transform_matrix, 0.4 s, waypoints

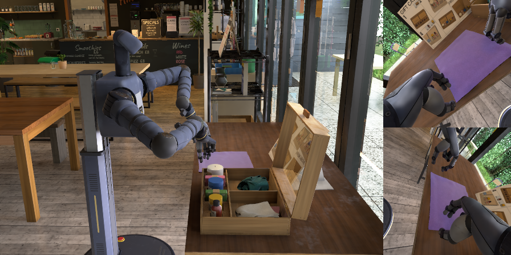R 422 -69 70, 1 -3 -100, 44 90 -3, 34, tips 15 22 124, 24 72 125, 6 72 125, -10 40 66, -21 39 59. L 395 160 74, -9 0 -100, -99 7 9, 34, tips 15 -22 124, 23 -71 125, 7 -71 125, -10 -41 66, -22 -39 60. Base. Camera 458 -1743 743, -5 95 -30, 100 5 -2
right matrix: -0.898 0.440 0.007 0.422 0.440 0.897 -0.035 -0.069 -0.021 -0.028 -0.999 0.070; gripper: 0.034; thumb: 0.015 0.022 0.124; index: 0.024 0.072 0.125; middle: 0.006 0.072 0.125; ring: -0.010 0.040 0.066; little: -0.021 0.039 0.059
left matrix: -0.070 -0.994 -0.086 0.395 -0.998 0.070 0.003 0.160 0.003 0.086 -0.996 0.074; gripper: 0.034; thumb: 0.015 -0.022 0.124; index: 0.023 -0.071 0.125; middle: 0.007 -0.071 0.125; ring: -0.010 -0.041 0.066; little: -0.022 -0.039 0.060
base: 0.000 0.000 0.000

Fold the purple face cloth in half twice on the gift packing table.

right matrix: -0.605 0.796 0.031 0.416 0.796 0.605 -0.002 -0.064 -0.020 0.024 -1.000 0.061
left index: 0.023 -0.072 0.125; middle: 0.006 -0.071 0.125
